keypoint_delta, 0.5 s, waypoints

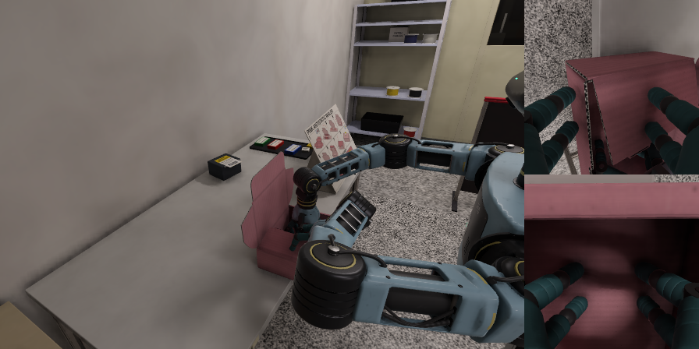R 114 664 764, 0 100 0, 89 0 -46, 45, tips 19 -33 130, 19 29 130, -19 33 130, -19 -32 130. L 99 592 618, -45 85 28, -75 -53 40, 65, tips 19 41 131, 19 -41 131, -19 -41 131, -19 42 131. Base. Camera 1501, -2 48 88, 100 5 0

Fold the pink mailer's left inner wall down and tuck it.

R500512500495499501504499498t500500501i500504501m500499501r500498500 L433502460670524576543505490t500501500i500500501m500500500r500498501 B500500500
